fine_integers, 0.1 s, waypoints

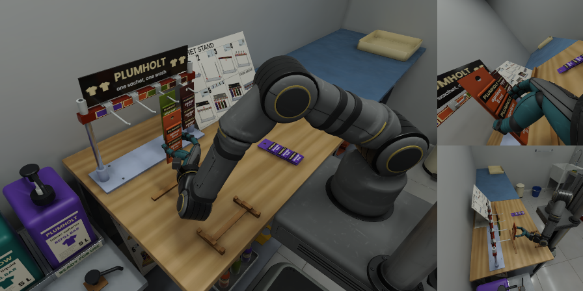R 502 181 165, 100 0 0, 0 -100 0, 53, tips 13 7 104, 18 73 105, 3 74 105. Base. Camera 35 549 628, 50 -60 -63, -74 -67 4
50207,18124,16461,22188,26,22197,5335,1267,744,10439,1778,7315,10544,338,7362,10526,0,0,0

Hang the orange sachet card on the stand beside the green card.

52918,18930,16279,22189,19,22198,3869,1389,1985,10339,1697,6537,10538,350,6852,10487,-4,5,0
